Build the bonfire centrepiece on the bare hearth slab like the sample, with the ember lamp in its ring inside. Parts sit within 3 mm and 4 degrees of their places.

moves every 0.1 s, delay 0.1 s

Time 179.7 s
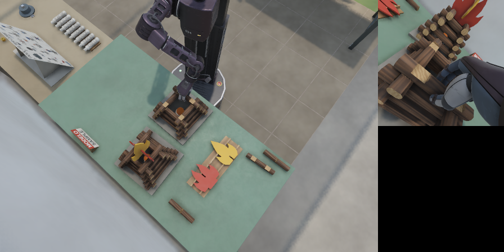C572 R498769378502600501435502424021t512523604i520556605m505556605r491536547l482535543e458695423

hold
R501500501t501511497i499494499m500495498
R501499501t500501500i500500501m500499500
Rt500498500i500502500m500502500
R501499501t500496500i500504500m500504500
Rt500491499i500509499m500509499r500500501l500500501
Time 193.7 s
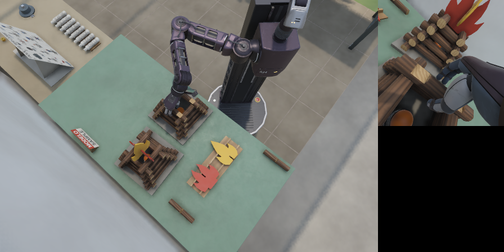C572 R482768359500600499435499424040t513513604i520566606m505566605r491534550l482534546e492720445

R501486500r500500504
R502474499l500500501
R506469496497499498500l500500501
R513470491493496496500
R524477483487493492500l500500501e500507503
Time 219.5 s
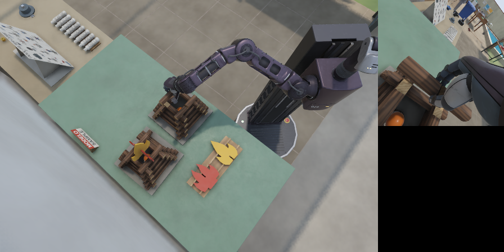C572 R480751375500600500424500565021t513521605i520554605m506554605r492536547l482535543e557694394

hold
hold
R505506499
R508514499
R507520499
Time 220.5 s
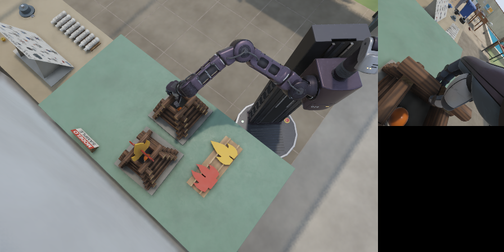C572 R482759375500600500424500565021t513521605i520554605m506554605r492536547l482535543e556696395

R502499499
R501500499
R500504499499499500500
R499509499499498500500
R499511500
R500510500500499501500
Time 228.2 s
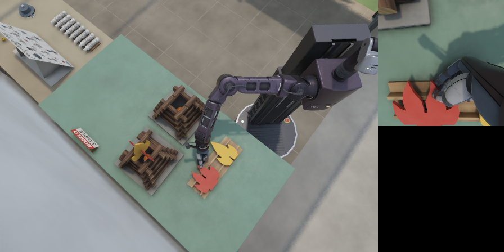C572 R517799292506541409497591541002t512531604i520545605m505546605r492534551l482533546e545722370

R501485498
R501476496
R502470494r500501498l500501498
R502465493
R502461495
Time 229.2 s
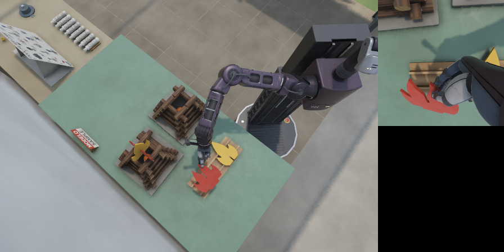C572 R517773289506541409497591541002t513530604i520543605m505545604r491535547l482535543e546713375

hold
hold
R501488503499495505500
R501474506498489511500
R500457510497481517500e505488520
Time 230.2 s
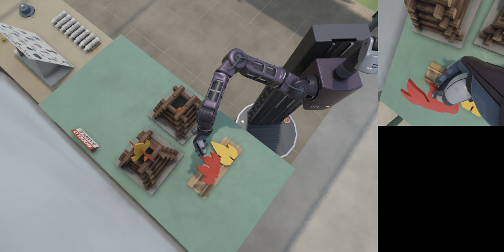C572 R517743296530542414444580520002t513530604i520543605m505545605r491536547l482535542e550705388

R500452510496480520500
R500466506498485514500
R500482502499492507500
hold
hold
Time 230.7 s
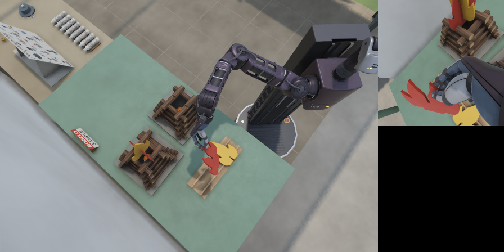C572 R517725300540547422422563498002t513530604i520543605m505545605r491536547l482535542e552704393

hold
B499500500
B494496500
B484490499
B472484499
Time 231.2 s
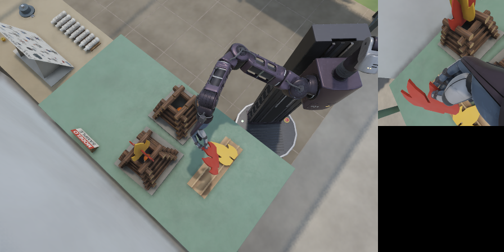C572 R516725301540548422422563498002t513530604i520543605m505545605r491536547l482535542e552704394

B462478498
B454473498
B449470497
B446468497
Rt503514495i499496499 B445468498
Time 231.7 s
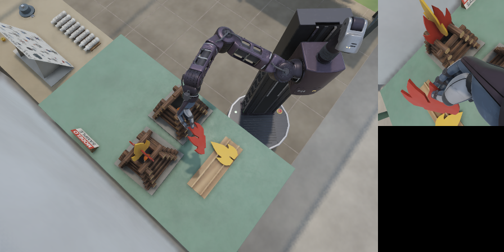C572 R501725325539547421423563499002t513530604i520543605m505545605r491536547l482535542e539704415

B449470498
B454473498
B462477498
Rt502513495i498494498 B472484499
B482490499
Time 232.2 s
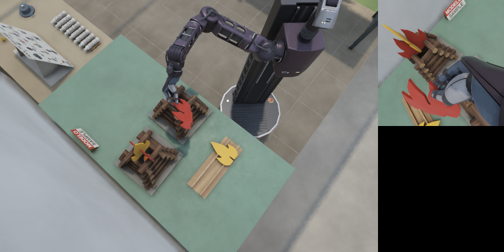C572 R484725353539547421423563499002t513531604i521544606m505545605r491536547l482535542e522704444

hold
hold
hold
hold
hold
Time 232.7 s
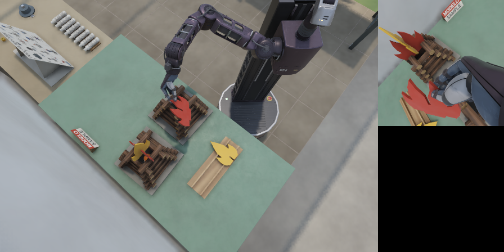C572 R484725353539547421422563500002t513531604i520544606m505546605r491536547l482535542e521704446

hold
hold
R502499499
hold
hold
R501499504499495505500
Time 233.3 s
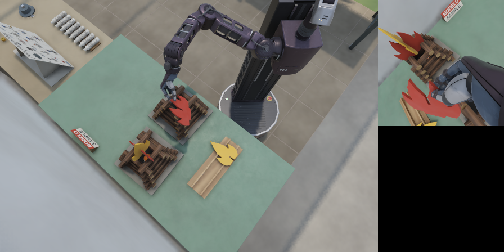C572 R484725354539547421422563500002t513531604i520544606m505546605r491536547l482535542e521704446

R500499510498488511500
R500498517497481518500
R500498521497476523500
R500498523496473526500
R500498523496472527500
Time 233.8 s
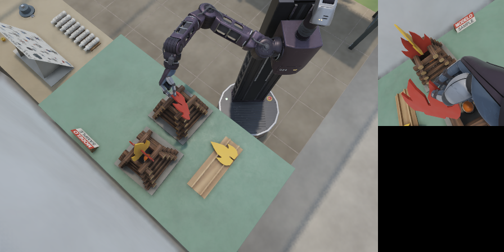C572 R484725361546555431412540474001t513531604i520545606m505546605r491536547l482535542e522710453

R500499523496473526500
R501501522496474525500
R501504517497479519500
R501506511499486513500
R502504505500493507500
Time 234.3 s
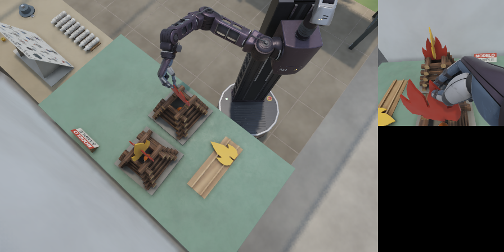C572 R483726372547569445421505439001t513531604i520545606m505546605r491536547l482535542e523719458

R502502501500497503500
hold
hold
hold
R501501499495500500500
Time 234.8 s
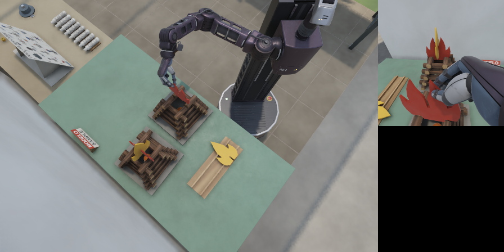C572 R483727373546572448425500434001t513531604i520545606m505546605r491536547l482535542e523721458

R501504500491499499500
R501508501490499499500t501512496i498493497
R501509500492500499500
R502506499
R502502499
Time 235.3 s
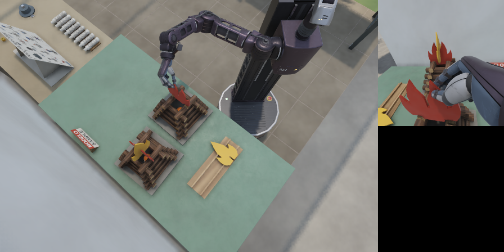C572 R483730374547564439425493434002t513531604i520544606m505546605r491536547l482535542e524727461

hold
hold
R501504498501500500500
R502507497502501500500
R502506497
hold
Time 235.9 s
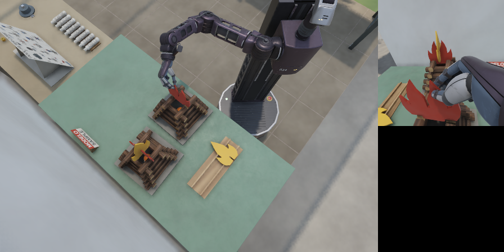C572 R483732373547564440425493434002t513531604i520544606m505546605r491536547l482535542e524728461

hold
hold
R501504500
R501508499
R501510499
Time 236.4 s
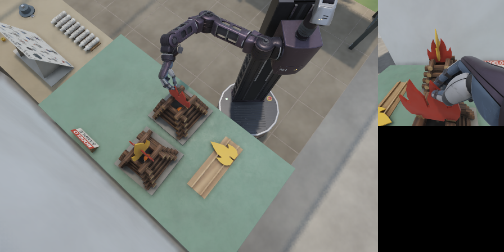C572 R483733373547565440425494435002t513531604i520544606m505546605r491536547l482535542e524728461

R501510499
hold
R502504498
hold
hold
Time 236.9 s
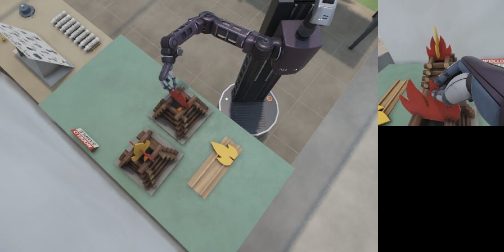C572 R483737373547565440425494435001t513531604i520545606m505546605r491536547l482535542e525729462

hold
R500501499500500501500
R499503499499500501500
hold
hold
hold
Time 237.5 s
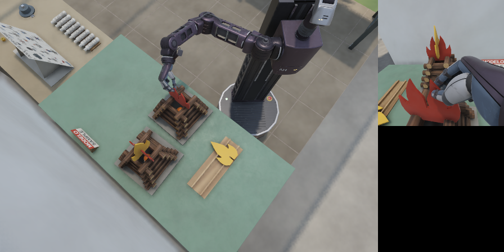C572 R483738373546564439425493435002t513531604i520545606m505546605r491536547l482535542e525730462

Rt500509497i499495498m500497498
Rt500503499i500498499m500499499
Rt500499500i500501500m500501500
Rt500497500i500503500m500503500
Rt500495500i499505500m500505500
Rt500491500i499511499m500509500r500499503l500499503
Rt500495500i500508500m500507500
Rr500499506l501499505
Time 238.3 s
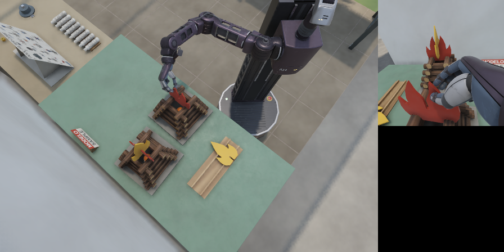C572 R483738373546564439425492435017t513524604i519553605m505553605r491535548l482534544e525730462

Rr500499503l500499502
hold
Rr500500502l500500501
hold
Rr500500502
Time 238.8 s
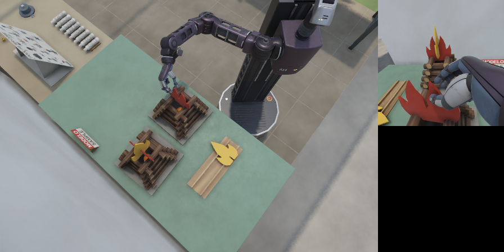C572 R483738373546564439425492435020t513523604i520556606m505556605r492534553l482533548e525730462

Rr500500502l500500501
Rl500500501
R501496499t500497500i500503500m500503500l500500501
R502484499l501500501
R501470500
R500459504
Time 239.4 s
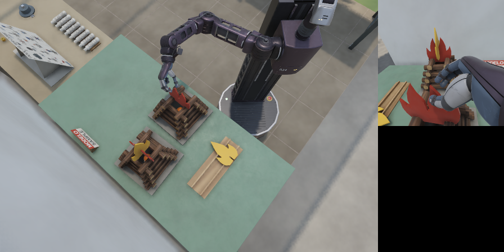C572 R483732373546565439425493435025t513520604i520559606m505558605r492534555l482533549e524728461

R498456508l500500501
R496463513
R495475515
R497487510
hold
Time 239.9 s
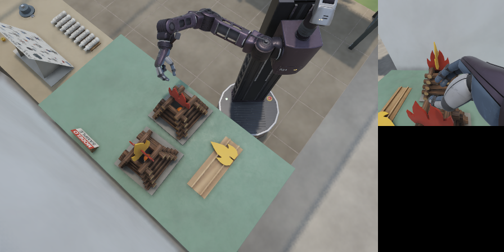C572 R481717379546565439425493435026t513520604i520559606m505559605r492534555l482533550e523722460

R501499499
hold
hold
B502502500
B508509500
B517518500
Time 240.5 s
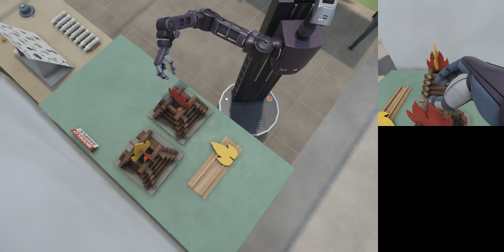C572 R481717379547564439425493435026t513520604i520559606m505559605r492534555l482533550e525722458

B525527501
B532534501
B538540501
B542544501
B545547501
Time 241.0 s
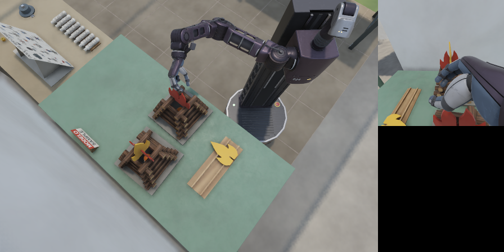C572 R499716362546564439425492434026t513520604i520559606m505559605r492534555l482533550e538722445

B545547501
B544547501
B542545501
B538540501
B532534501
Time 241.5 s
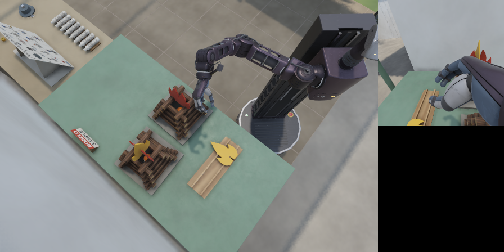C572 R524716338547565440425492434026t513520604i520559606m505559605r492534555l482533550e564722421

B526528501
B518519501
B510510500
hold
hold
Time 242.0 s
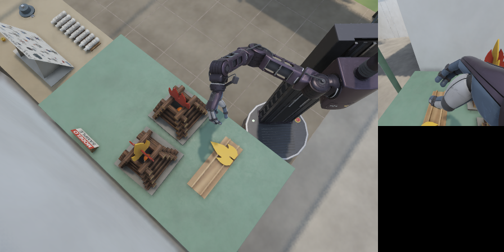C572 R535716328547565440425493434026t513520604i520559606m505559605r492534555l482533550e577722409

hold
hold
hold
hold
hold
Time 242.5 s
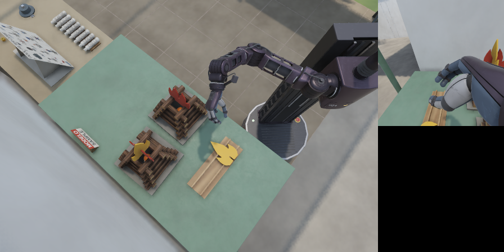C572 R535716328547564440425492434026t513520604i520559606m505559605r492534555l482533550e577722409

R501509500501505495500
R502520500503510489500
R502533502504516482500
R502543503505521477500
R502548503506524474500
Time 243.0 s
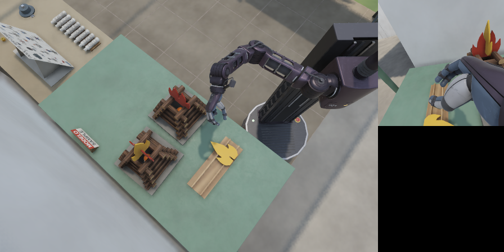C572 R535728329548557433414513450026t513520604i520559606m505559605r492534555l482533550e580722415

R502550503507525473500
R502550503507525472500
R502550503507526473500
R503550503507526473500
R503550503507525473500
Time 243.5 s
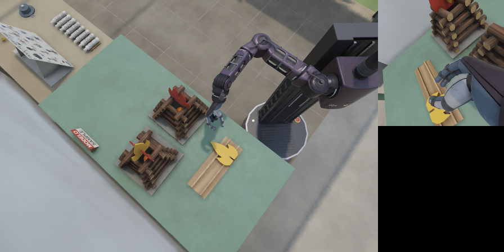C572 R535750330540545420417554488026t513520604i520559606m505559605r492534555l482533550e584718418

R503550502506525472500
R502550502507526472500
R503550503507526472500
R503548503507525473500
R503548502507524474500
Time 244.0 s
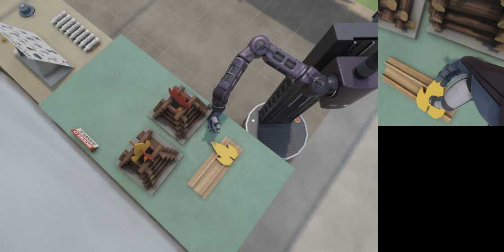C572 R536778332521538410460587528026t513520604i520559606m505559605r492534555l482533550e579714411

R503546502507523475500
R503539501505518481500
R502528500503512487500
R502515500502506494500
hold
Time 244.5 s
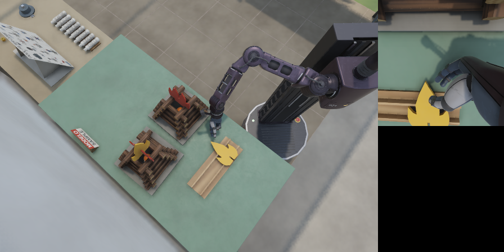C572 R536794333508540409496592540026t513520604i520559606m505559605r492534555l482533550e575718404

R501500500
hold
hold
R501506493500500500500
R501512487
R502511482
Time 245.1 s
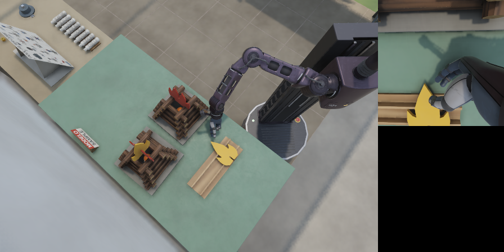C572 R536797331508541409496591540026t513520604i520559606m505559605r492534555l482533550e573719401

R502506480
R503501480
R503500481
R502500488
R501500494
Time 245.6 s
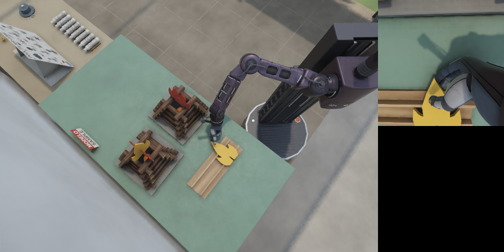C572 R536799323508541409497591541026t513520604i520559606m505558605r492534555l482533550e571720395

hold
Rt500504500i500493499m500495500
hold
Rt500504500i500494500m500495500
Rt500504500i500496500m500495500
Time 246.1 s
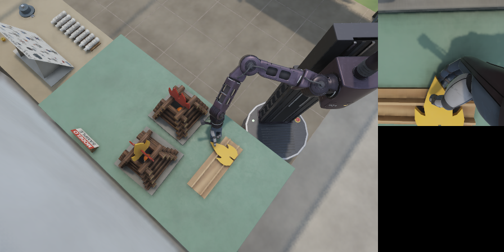C572 R536799322508541409497591541018t513523604i520553605m505554605r492534555l482533550e571720394

Ri500496500m500495500
Rt500504500i500495500m500495500
Rt500504500i500495500m500494500
Rt500504500i500495500m500494500
Rt499504500i500494500m500494500
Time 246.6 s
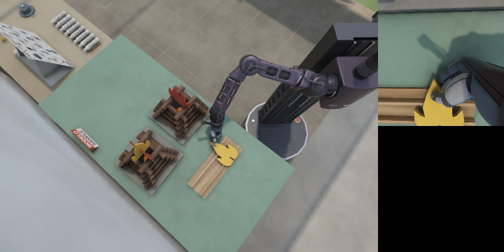C572 R536799322508541409497591540005t513529604i520546606m505546606r492534555l482533550e571720394

Rt500501500i500499500m500498499
Rt500506498i499498499m500497498r500500499l500500499
Rt501511496i498496497m499496497r500500497l500500498
Rt502514495m499496497l501500498
Rt502515495i499496497m499494497l501500498
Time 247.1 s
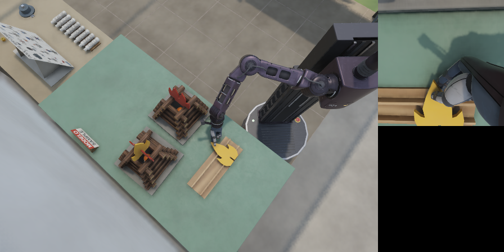C572 R536799322508541409497591540003t512529604i520544606m505545605r492534554l482533549e571720394

Rt502513496i499494498m500492497r500500498l501501498
Rr500500498
hold
Ri498493497r500500498l500500498
R501494499
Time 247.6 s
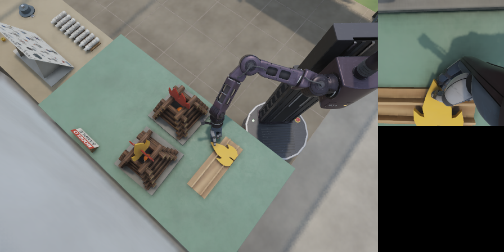C572 R536799322508541409496591540002t513530604i520544606m506545606r492534551l482534546e571720394

R501485498
R501476496r500501498l500500498
R502471493
R502466492
R502461494t501514496i499495499r500501499l500501499
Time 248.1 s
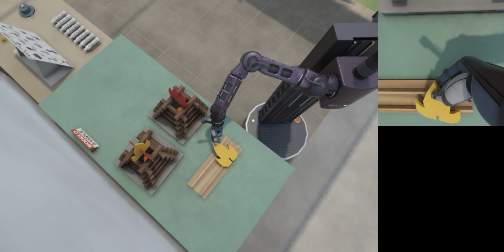C572 R536788320508541409496591541001t513529605i519543605m506544606r492535548l482534543e572715396

R502459497
R501463499
R501473499
hold
R501496499
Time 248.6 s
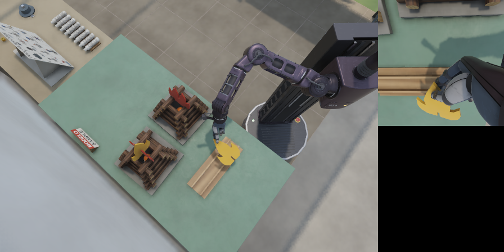C572 R537773319508541409496591541001t513529605i519543606m506544606r492536547l482535543e574709399

hold
hold
R500488502502495504500
R498477505506490509500
R493468510511487515500
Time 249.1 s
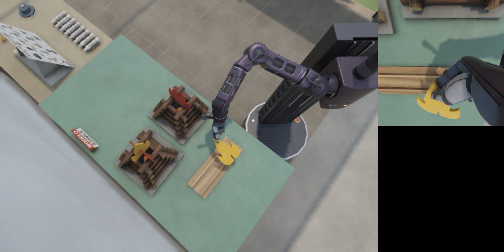C572 R536768321511544411489589543001t513529605i519543606m506544606r492536547l482535543e575707399

R486465512514488520500
R475466516516497524500
R466468518515506525500
R464462520512511523500
R466453522509512520500t502514495i499496498m499494497
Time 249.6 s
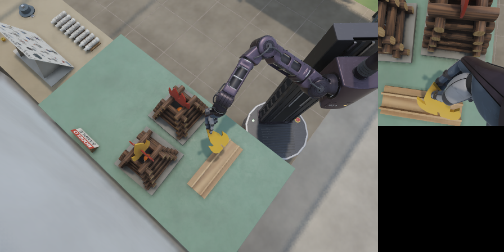C572 R522752329492566426459566563001t513529605i519543606m506544606r492536547l482535543e580693397

R471446523507510516500
R476442523506507513500
R479441523506504511500
R481440523506502510500
R483440523506501509500
